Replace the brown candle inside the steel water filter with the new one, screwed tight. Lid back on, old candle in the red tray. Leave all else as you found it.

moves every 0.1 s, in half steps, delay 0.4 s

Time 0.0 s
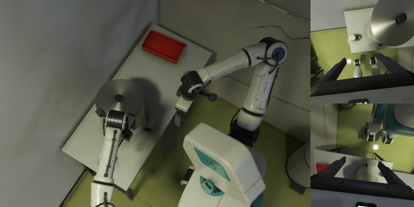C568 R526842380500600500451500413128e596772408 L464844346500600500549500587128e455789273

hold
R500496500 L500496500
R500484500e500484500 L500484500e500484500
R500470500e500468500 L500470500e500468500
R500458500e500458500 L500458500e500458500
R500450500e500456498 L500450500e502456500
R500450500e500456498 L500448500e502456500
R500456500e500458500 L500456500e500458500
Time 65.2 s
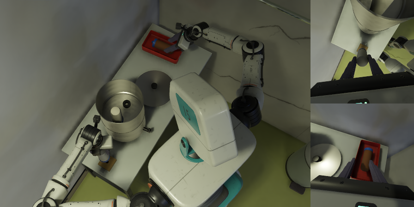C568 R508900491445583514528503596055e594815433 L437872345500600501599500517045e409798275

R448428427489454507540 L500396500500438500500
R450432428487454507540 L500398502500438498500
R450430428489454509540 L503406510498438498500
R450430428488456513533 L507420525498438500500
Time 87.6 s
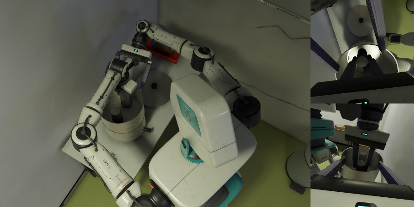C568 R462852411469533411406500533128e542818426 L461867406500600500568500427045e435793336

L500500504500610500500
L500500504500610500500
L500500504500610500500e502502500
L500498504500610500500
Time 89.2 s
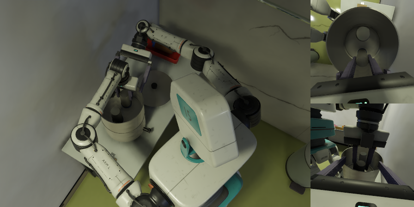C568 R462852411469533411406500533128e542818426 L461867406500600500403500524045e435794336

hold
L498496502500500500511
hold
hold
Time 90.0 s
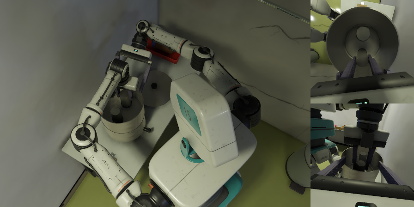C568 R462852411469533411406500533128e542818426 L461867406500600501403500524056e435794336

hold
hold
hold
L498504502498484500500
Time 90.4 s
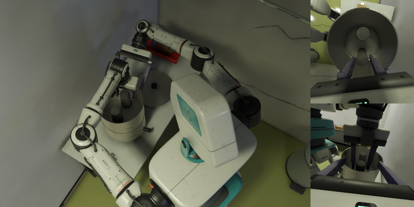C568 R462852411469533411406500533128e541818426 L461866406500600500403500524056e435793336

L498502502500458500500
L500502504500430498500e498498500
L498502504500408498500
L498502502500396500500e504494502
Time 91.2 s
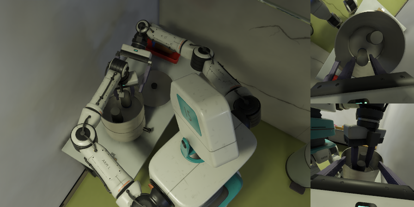C568 R462852411469533411406500533128e541818426 L461866406500600500410500457056e435793336

L498504504500392498500e502492502
L498502504500392498500
L498500502500392500500
L498502502498390500500
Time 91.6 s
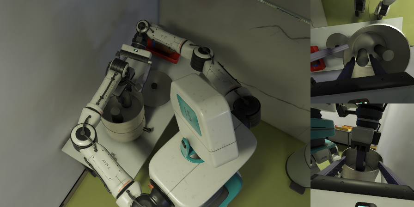C568 R462852411469533411406500533128e542818426 L461866406500600500470500405056e435793336

L498504502500392500500e502494502
L498504502500392500500
L498502502500392498500
L498502502500392498500e498496498
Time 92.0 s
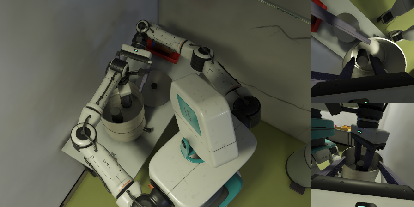C568 R462852411469533411406500533128e542818426 L461866406500600500549500413056e435792336

L498502502498392500500
L498502504498392500500
L498504504500390498500e500494500
L498504502500390500500
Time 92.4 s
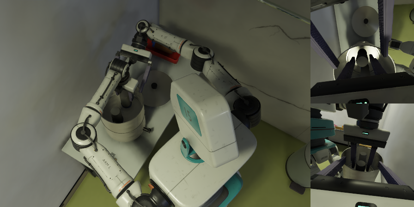C568 R462852411469533411406500533128e542818426 L461866406500600501597500476056e435791336

L498502502500392500500
L498502502500392500500
L498502502500392498500e500490500
L498502502500392498500
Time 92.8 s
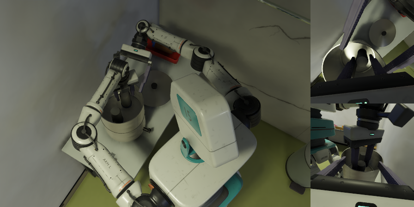C568 R462852411469533411406500533128e541818426 L461866406500600500583500556056e435790336

L498502504500392500500
L498504502500392500496
L498504502500392498500e500492500
L498502502500416498500
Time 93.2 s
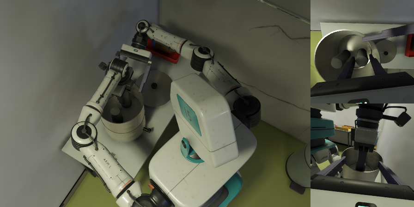C568 R462852411469533411406500533128e541818426 L461866406500600500517500599056e435789336

L498502504500460500500
L498502502498490500496
hold
L498504502500508500496
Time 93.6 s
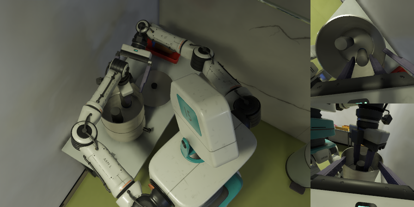C568 R462852410469533411406500533128e541818426 L461866406500600500445500584052e436788336

L500506502500524500500
L498506504500550500496
L498506504500578500500
L498506504500596500500e498506498
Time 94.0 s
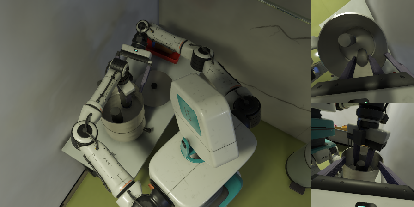C568 R462852410469533411406500533128e541818426 L461866406500600500445500583046e436788337

L498506504500602500500
L498506504500604500500
L498506504500604500500e498504498
L498506504500604500500
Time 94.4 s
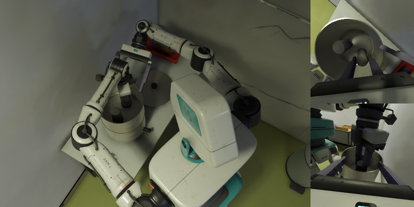C568 R462852410469533411406500533128e541818426 L461866406500600500491500600045e436789337

L498506504500604500500
L498506504500604500500e500502500
L498506504500604500500
L500506504500604500500
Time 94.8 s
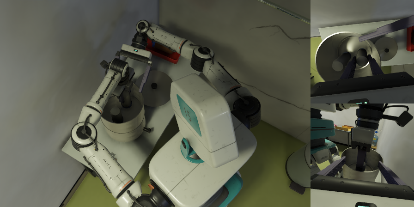C568 R462852410469533411406500533128e542818426 L461867406500600500563500577045e435790336

L498506504500602500500
L500504504500602500500e502500502
L500504504500602500500
L500504504500602500500
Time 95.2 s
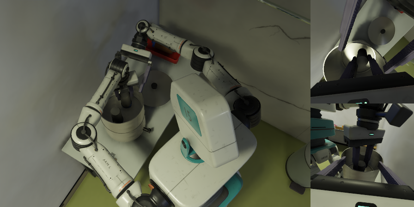C568 R462852410469533411406500533128e541818426 L461867406500600500599500511045e435791336

L500504504500602500500
L500504504500604500500e502502502
L500504504500604500500
L500504504500602500500
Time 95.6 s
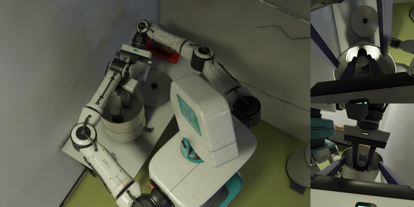C568 R462852410469533411406500533128e542818426 L461867406500600500579500439045e435792336

L500504504500602500500e502500500
L500504504500602500500
L500504504500602500500
L500504504500580500500
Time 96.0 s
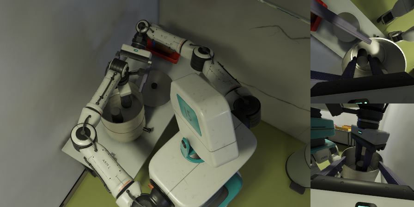C568 R462852410469533411406500533128e541818426 L461867406500600500514500401045e435793336

L500502504500540500500
hold
hold
L500502504500532500504e498496500
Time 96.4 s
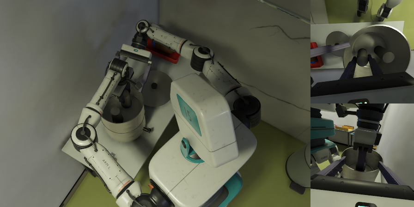C568 R462852410469533411406500533128e541818426 L461867406500600500448500415045e435794336

L500502504500558500500
L500502504500554500504
L498502504500538500500
hold
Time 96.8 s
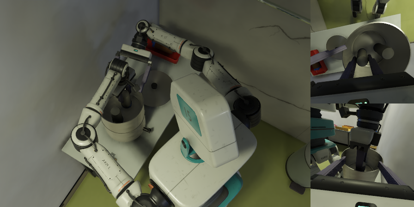C568 R462852410469533411406500533128e541818426 L461867406500600500438500421046e435793336

L500502504500516498500
hold
hold
L500502504500508500500
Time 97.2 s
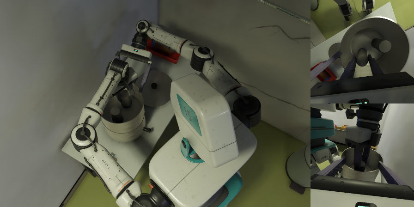C568 R462852410469533411406500533128e541818426 L461867406499600500421500439045e435794336

hold
hold
L500502504500506500525
hold
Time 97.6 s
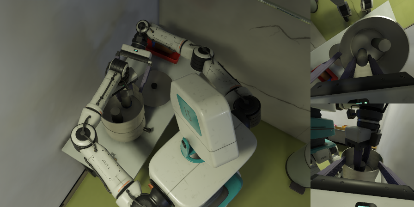C568 R462852410469533411406500533128e541818426 L461867406500600500420500440045e435794336

hold
hold
L496504502
hold
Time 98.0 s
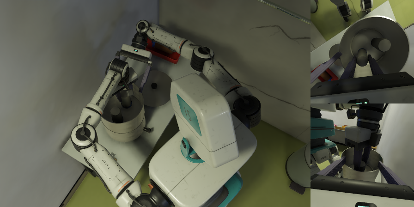C568 R462852410469533411406500533128e541818426 L461867406500600500420500440045e435794336

R500536500 L496498502
R500528500 L498488502
R502512500 L498470502
R502490502 L498450502e500468498
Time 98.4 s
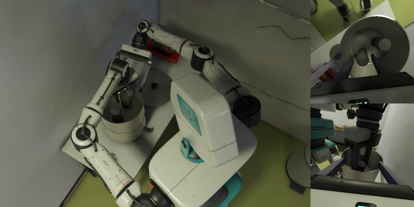C568 R462852410469533411406500533128e541818426 L461867406500600500418500442070e435794336

R505472509510500497500 L498436500e502460500
R514460520512500499500 L500430496e500462496
R526472535520498498500 L500436486500496500500e493466489
R540492557529496497500 L497448471500492500500e482470478
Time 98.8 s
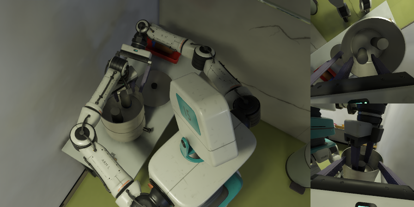C568 R462851411469537412406501533128e544818428 L460859407500600500418500443070e435790336

R550510570535496496500 L492460449500486500500
R556526575539494493500 L491474426498478498500
R556540571541494493460 L490484410498472498500
R553554561543494493460 L488492398498470500500
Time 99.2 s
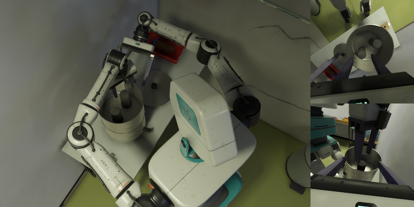C568 R467846418471549418405497531128e549811432 L460846403500600500420500440070e433782333

R553566546543492493460 L487494392498468500500e450488414
R548578534543492491500 L487494392498468500500
R541590525541492491460 L487496390498468500500
R534598516541492491472 L487496392498468500500
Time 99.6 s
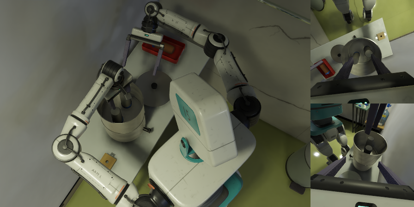C568 R481856435478576439403492525128e558806435 L458842382500600501435500424070e422780319

R529602511542492489500 L487494392498468498500
R523604511542490489500 L487494390498468498500
R515602512540490489500e494514497 L487496392496468500500e488498398
R509598511538492488500 L488496398496468500500e498498401
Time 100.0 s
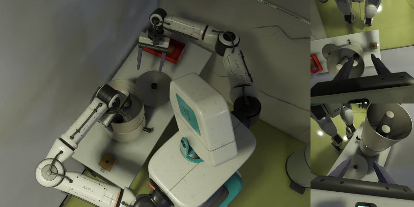C568 R489873439486591461402492517084e567807437 L455840361499600501453501412070e413778298

R505578509531492490500 L490496414498474500500
R504554504521494494500 L493498441498482500500
R502530504512498497500 L496498467498490500500
L499500488
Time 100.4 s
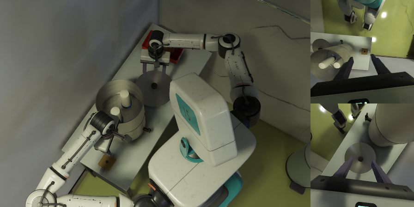C568 R493898442498600492400498508074e567811436 L452839336500600501478501402070e411778275

R500502500
hold
hold
hold
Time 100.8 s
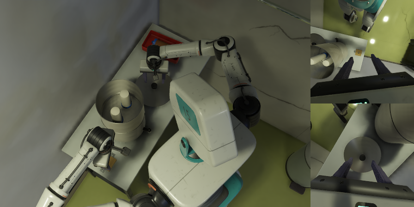C568 R493903443500600500400500506074e564813435 L451838329500600501484501401070e411780266

hold
hold
L502502500
hold
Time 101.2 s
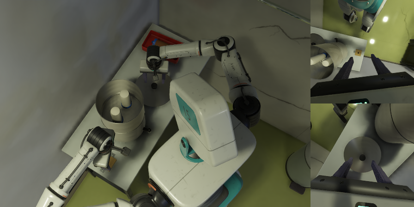C568 R493903442500600500400500506074e564813435 L451839329500600500484500401070e411780266

hold
hold
R498516500500500500486
R498534500
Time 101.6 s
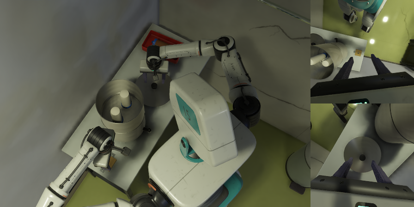C568 R493903443500600500400500506074e564813435 L452839329500600500484500401070e411780266

R498552500
R500560502
R498556500
R500542500
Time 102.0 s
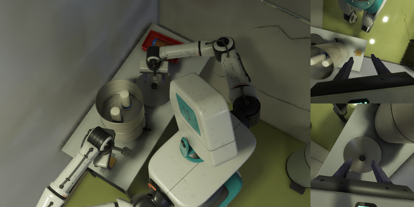C568 R493908443500600500400500506074e563815434 L452839329500600500484500401070e411780266

R500526500
R500512500
hold
hold
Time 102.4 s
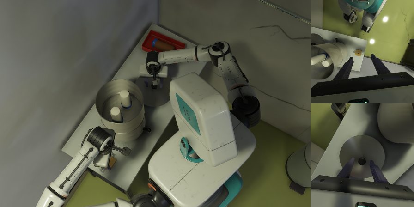C568 R493918443500600500400500506060e560820432 L452839329500600500484500401070e411780266

hold
R500500502500500498460
R500500502500500498460
R500500500500500500460
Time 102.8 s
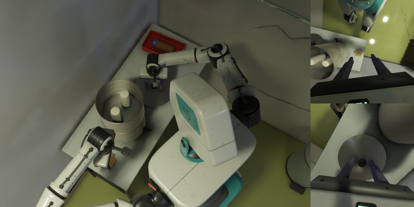C568 R493920442500600500400500506060e560821432 L452839329500600500484500401070e411780266

hold
R500500500500500500460
R500500500500500500469
hold
